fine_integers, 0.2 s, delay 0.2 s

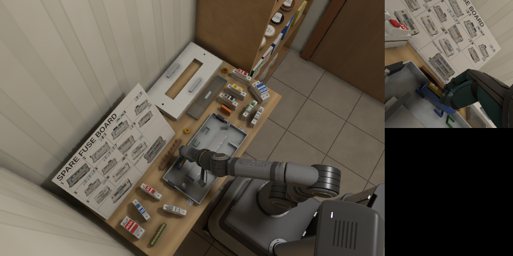R 431 105 64, 17 -7 -98, 98 1 17, 4, tips 12 29 105, 20 45 106, 6 46 105. Base. Camera 221 409 1290, 19 -31 -93, -81 -58 3
43109,10516,6388,20922,21047,1107,383,1246,2921,10475,1986,4502,10575,556,4626,10540,0,0,0

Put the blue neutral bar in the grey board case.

43364,10543,5734,21213,20273,1898,0,1372,3919,10213,1929,4034,10400,486,4156,10330,9,12,-1
